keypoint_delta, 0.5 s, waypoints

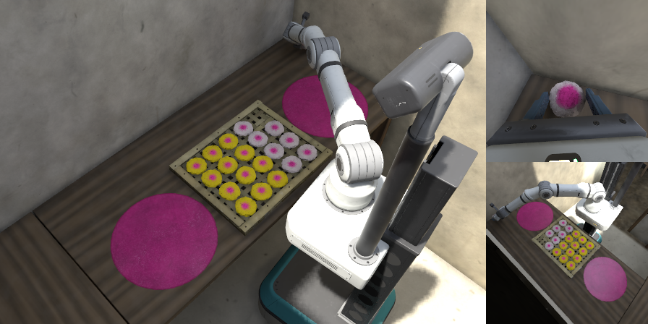R 281 1305 1637, 33 70 63, 90 -3 -43, 72. Base. Camera 1360, 0 80 60, 100 -1 0

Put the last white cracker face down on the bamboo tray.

R436425420518558420505525425
